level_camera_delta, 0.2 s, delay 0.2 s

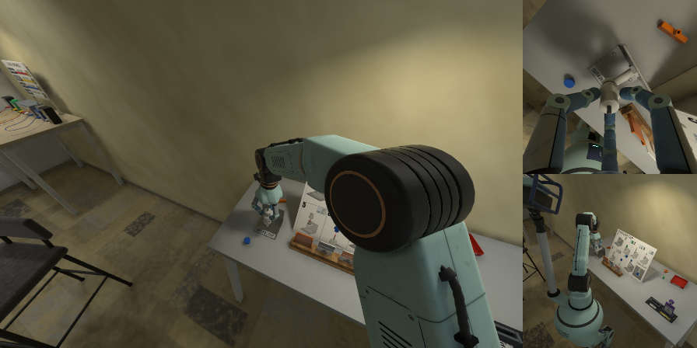R 26 549 421, 0 100 0, 100 0 0, 33, tips 0 -24 147, 21 13 146, -21 12 147. Base. Camera 666, 0 65 76, 100 0 0

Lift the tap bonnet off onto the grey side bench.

R500500500500505500494t500505500i496498500m505498500 B500500500
